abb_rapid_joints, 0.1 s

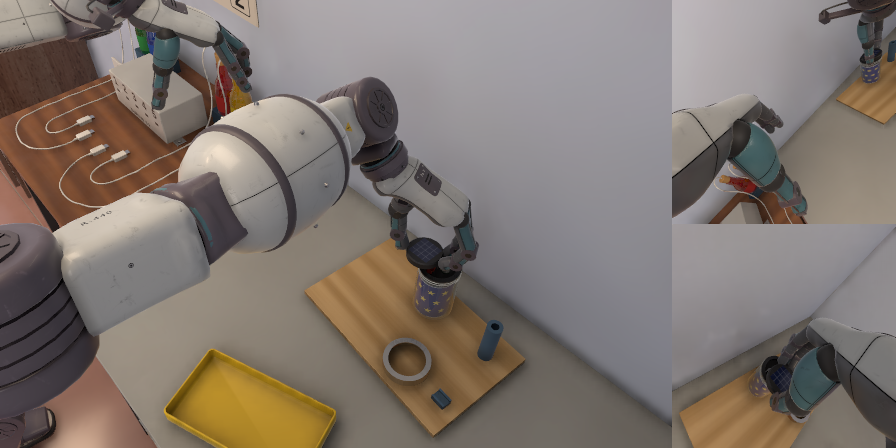R joints -32 136 61 81 71 -75 86, 928 -384 156, -1 1 -100, 69 -72 -2, 50, tips 22 22 154, 33 92 155, 9 92 154. L joints 116 23 -55 116 53 -115 70, 693 -26 275, 0 0 -100, -100 0 0, 119, tips 21 14 152, 30 -130 154, 6 -130 154. Torso joints 278. Camera 588 -840 809, 26 62 -74, 92 -39 0
T_ROB_R: MoveAbsJ [-31.8,136.2,61.5,81.3,71.0,-75.1,86.3], vmax, fine, tool0;
T_ROB_R: g_MoveTo 50.3;
T_ROB_R: Set_thumb [21.7,21.6,153.5];
T_ROB_R: Set_index [33.3,92.3,154.8];
T_ROB_R: Set_middle [8.9,92.3,154.3];
T_ROB_L: MoveAbsJ [115.9,22.9,-55.4,115.5,52.7,-115.4,70.4], vmax, fine, tool0;
T_ROB_L: g_MoveTo 119.0;
T_ROB_L: Set_thumb [21.4,13.5,151.9];
T_ROB_L: Set_index [29.9,-129.6,153.6];
T_ROB_L: Set_middle [5.8,-130.1,154.5];
Set_torso [277.7];

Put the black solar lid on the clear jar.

T_ROB_R: MoveAbsJ [-33.0,137.3,61.3,77.5,70.6,-72.6,84.3], vmax, fine, tool0;
T_ROB_R: g_MoveTo 35.6;
T_ROB_R: Set_thumb [21.4,27.4,152.6];
T_ROB_R: Set_index [32.9,89.2,154.5];
T_ROB_R: Set_middle [8.9,90.0,153.9];
